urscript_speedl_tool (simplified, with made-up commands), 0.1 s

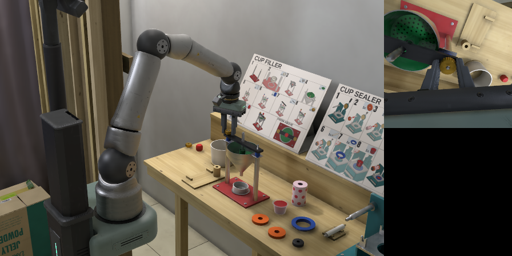R 137 847 1865, 0 100 0, -87 0 49, 27. Camera 1075, 0 41 91, 100 0 0

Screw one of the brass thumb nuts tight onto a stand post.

speedl(in_tool([0.000, 0.000, 0.000, 0.00, 0.00, 0.00]), a=5)
rq_move(254)
